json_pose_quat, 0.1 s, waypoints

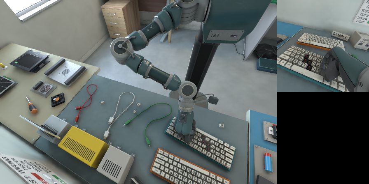R 520 -68 23, 20 41 -89, 94 -35 5, 0, tips 19 39 104, 20 51 105, 7 44 72, -10 40 64, -21 39 58. Base. Camera 727 -189 629, -55 -23 -80, -24 96 -12
{"arm": {"position": [0.520, -0.068, 0.023], "rotation": [0.113, -0.796, -0.559, -0.202], "gripper": 0.000, "thumb": [0.019, 0.039, 0.104], "index": [0.020, 0.051, 0.105], "middle": [0.007, 0.044, 0.072], "ring": [-0.010, 0.040, 0.064], "little": [-0.021, 0.039, 0.058]}, "base": [0.000, 0.000, 0.000]}

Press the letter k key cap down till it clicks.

{"arm": {"position": [0.521, -0.070, 0.019], "rotation": [0.111, -0.796, -0.559, -0.204], "thumb": [0.017, 0.037, 0.107], "index": [0.019, 0.056, 0.108], "middle": [0.007, 0.044, 0.074], "ring": [-0.010, 0.040, 0.065], "little": [-0.021, 0.039, 0.059]}, "base": [0.000, -0.001, 0.000]}
